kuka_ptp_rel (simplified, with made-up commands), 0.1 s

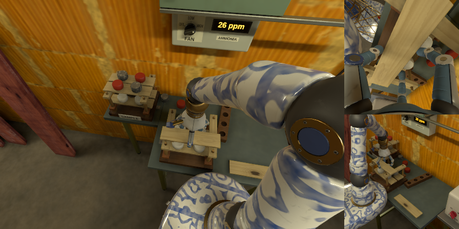R joints -28 7 8 128 -2 44 29, 332 196 975, 1 1 -100, 99 15 1, 78, tips 0 -52 147, 38 24 147, -37 24 146. Torso joints 542. Base. Head 18 55. Camera 9 173 1556, 55 17 -82, 30 -95 0

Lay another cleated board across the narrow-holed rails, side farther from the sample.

PTP_REL {A1 0.17, A2 -0.90, A3 -0.03, A4 -0.43, A5 0.22, A6 1.31, A7 -0.36}
GRIP(94.8)
SET_thumb({thumb_x 0.0, thumb_y -5.4, thumb_z 0.0})
SET_index({index_x 9.2, index_y 4.6, index_z 0.0})
SET_middle({middle_x -7.8, middle_y 4.4, middle_z 0.0})
